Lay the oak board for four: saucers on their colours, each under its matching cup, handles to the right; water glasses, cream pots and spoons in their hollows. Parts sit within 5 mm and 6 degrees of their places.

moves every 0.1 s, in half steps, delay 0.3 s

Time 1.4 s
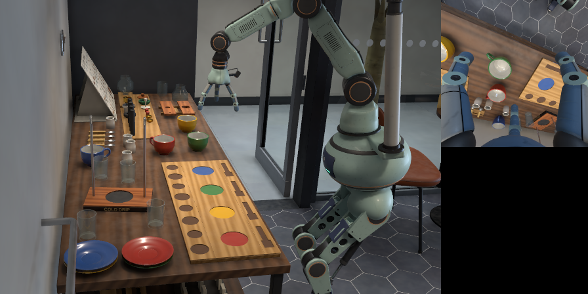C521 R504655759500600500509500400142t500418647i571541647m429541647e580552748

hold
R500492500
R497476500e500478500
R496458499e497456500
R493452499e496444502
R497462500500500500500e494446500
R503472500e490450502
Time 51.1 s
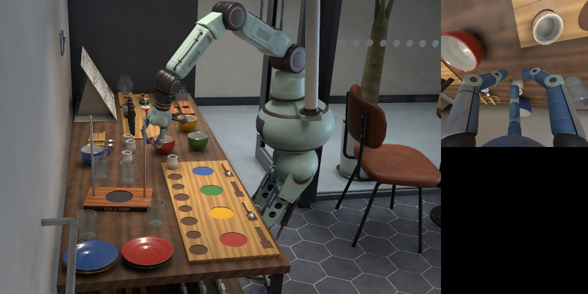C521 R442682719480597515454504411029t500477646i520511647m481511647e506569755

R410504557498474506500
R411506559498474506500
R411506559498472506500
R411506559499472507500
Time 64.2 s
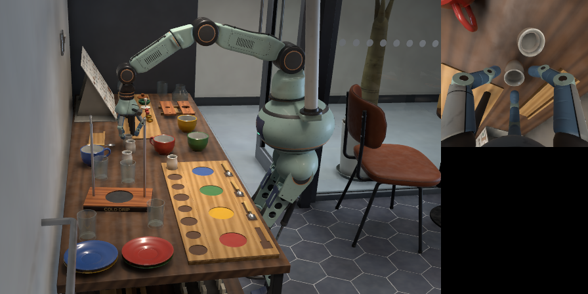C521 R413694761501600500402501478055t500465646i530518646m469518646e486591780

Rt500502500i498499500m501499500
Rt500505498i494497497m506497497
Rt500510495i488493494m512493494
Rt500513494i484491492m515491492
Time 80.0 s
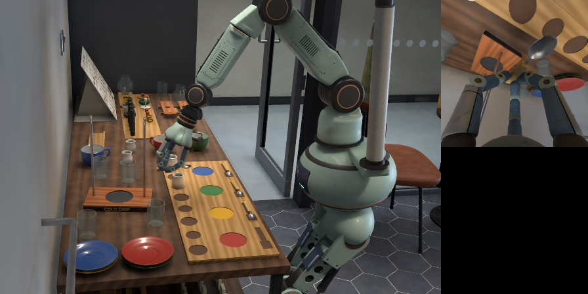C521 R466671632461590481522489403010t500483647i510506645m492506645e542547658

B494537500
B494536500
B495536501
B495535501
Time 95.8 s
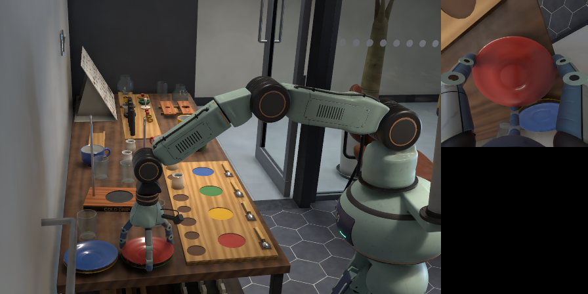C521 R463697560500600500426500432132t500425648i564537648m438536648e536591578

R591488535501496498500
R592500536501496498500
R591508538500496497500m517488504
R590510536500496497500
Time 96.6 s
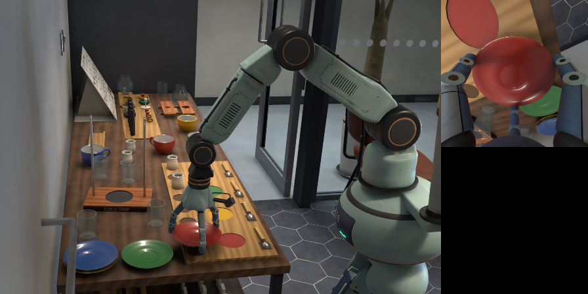C521 R499693575499600500430499428132t500424648i564537648m438536649e549560585

R566508527
R541504516i481485504m517488503
R518500507
hold
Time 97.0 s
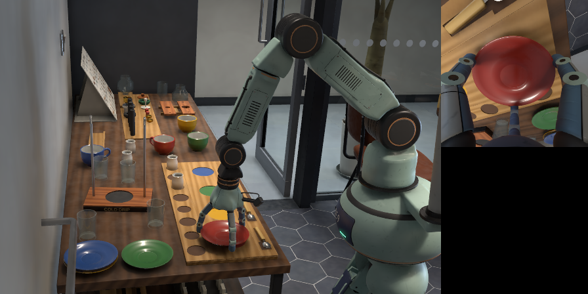C521 R517695582499600500432500426132t500424648i564537648m438536649e553554588

R500500500
hold
R498504499501498498500
R498510499
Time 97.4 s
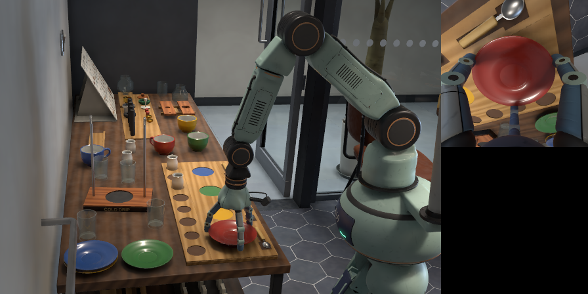C521 R519696583499600501432500426132t500424648i564536648m437535649e554553589

R498512499
R498510499
R500508500t501517503i482485503m516488503
R500504500
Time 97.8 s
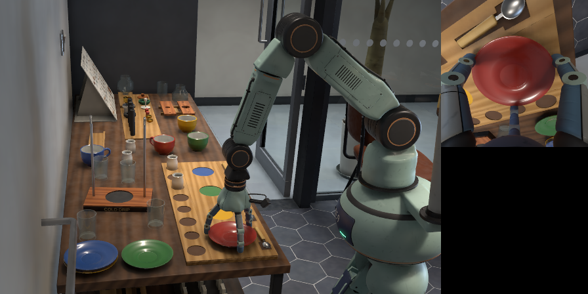C521 R519698583500600501433501426132t500424648i564536648m437535649e552555588

hold
R500500500
hold
hold
R500502500t501512503i488490503m511492502
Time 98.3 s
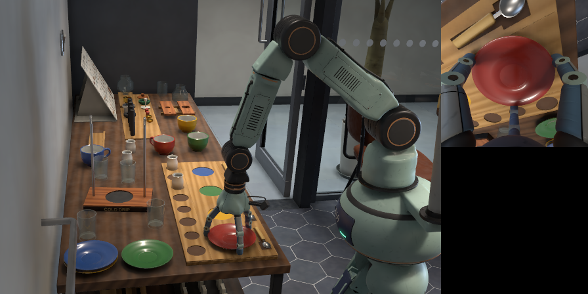C521 R519699583500600501433501426132t500423647i564536648m437535649e551556588

Rt500503501i496497501m503498501
Rt500499500i501501500m499501500
Rt500497500i503502501m497502501
Rt500496500i502501501
hold
R498494499t500499500
R493476496
R478458492500502500500t500499500i501501499m499500499
R450458482500504500500t500499500i502502499m497502498
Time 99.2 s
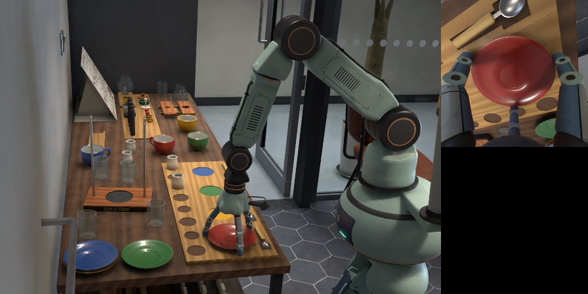C521 R519699583500600501433501426141t500418647i567538649m434537649e552556588

R425470471i503503499m496503498
R412486465500504500500t500501500i503502499
R409498465500504500500m498502499
R409508465500504500500i501501499
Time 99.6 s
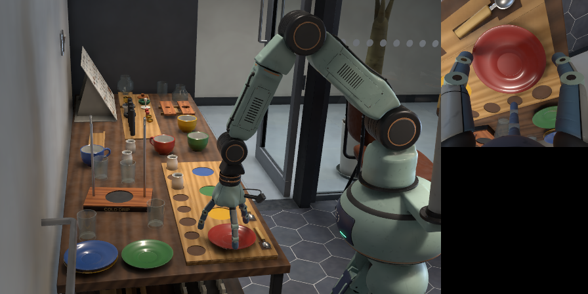C521 R511691580500600501432501427142t500417647i568539648m432538648e553554587

R410512464499504502500m499501499
R410514464499504502500
R410514464499504502500
R409516465499506502500
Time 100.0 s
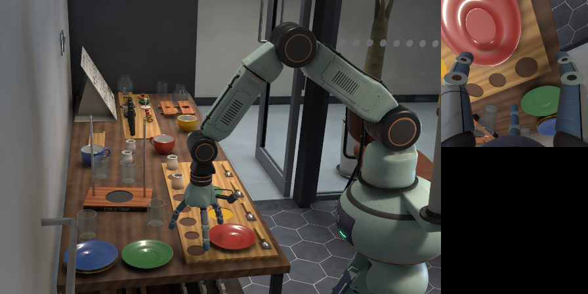C521 R491691572501600501429501429142t500418647i571540647m430540647e546565583

R413514466
R425512471499504502500
R444510479
R471504488
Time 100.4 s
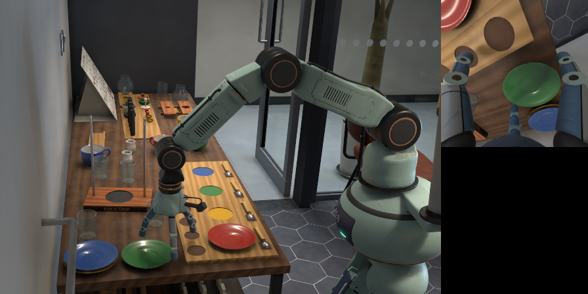C521 R471694564501600501427501432142t500418647i571541647m429541647e538583580

hold
hold
hold
R497512497500500503500
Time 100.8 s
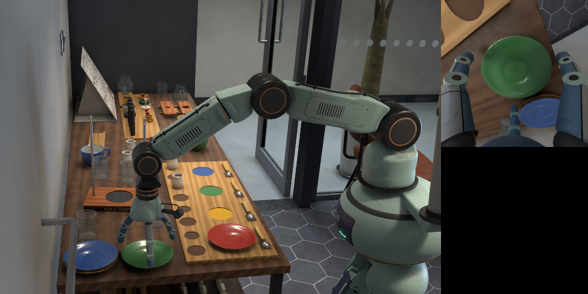C521 R462696560501600500426501433142t500418647i571541647m429541647e536592579

R497524495
R498528496
R498524499t500505500i495497500m505497500
R499518502t500512500i490494500m510494500
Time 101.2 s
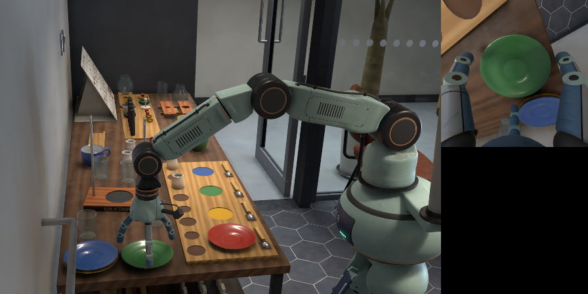C521 R461697560500600500426500433142t500418647i571541647m429541647e535594578

R502512501i490494500m510495500
R500504500t500503501i498499501m501500501
Rt500505503i490493505m508495504
Rt500512504i481488506m518489505
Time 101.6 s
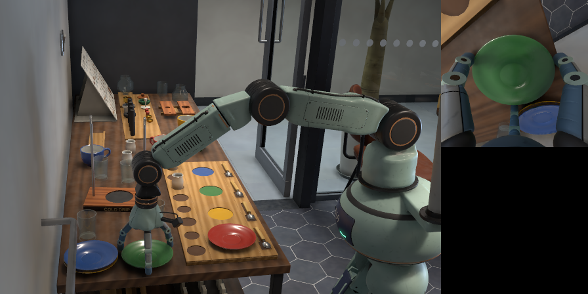C521 R461702560500600500426500433134t500424647i565538647m436537647e535597578

Rt500515504i478486505m521487504
Rt500515503m519489503
Ri481488503
R502498501
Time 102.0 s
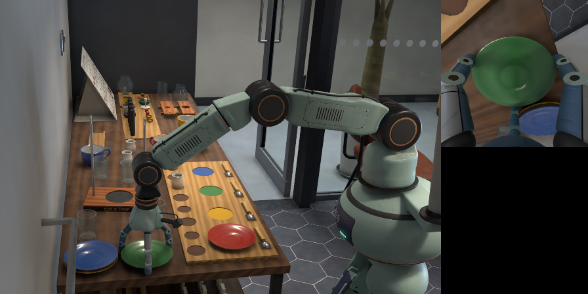C521 R461702560500600500426500433132t500424648i563537648m437536648e535597578

R502474504
R502446510499498502500
R509422526499496502500
R519414545500496500500
R527426567501496498500
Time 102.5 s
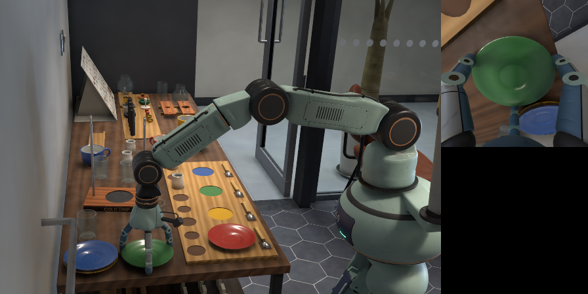C521 R461698560500600500426500433132t500424648i563537648m437536648e536591579

R534448584501494498500
R536468593501492498500i482487503m518489503
R539482596501492498500
R538492598500494500500
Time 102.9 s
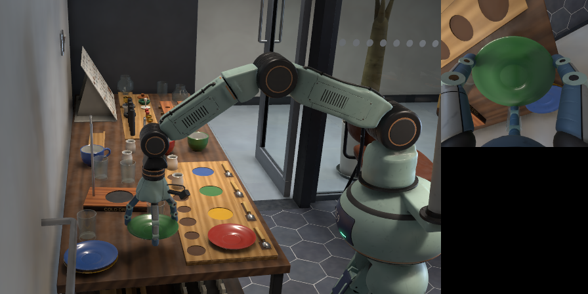C521 R466682572499600500428499430132t500424648i563537648m438536648e541573587

R538494598500494500500
R540496599501494498500
R540496599501494498500
R540496599501492498500
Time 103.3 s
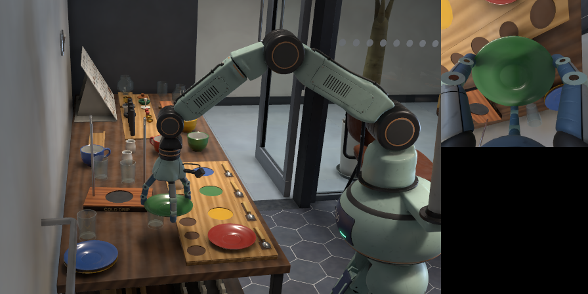C521 R474679593499600500432499426132t500424648i564537648m438536648e545563597

R538496598501492498500
R538496598501494498500
R538496598500494500500t500516503m517488503
R538496598500494500500
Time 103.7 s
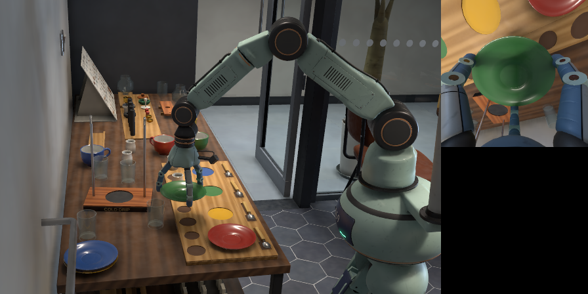C521 R483678616499600500437499422132t500424648i564536648m438536648e549558608

R539498596501494498500
R539510596503494500500
R538522595503492500500
R533542582500494500500
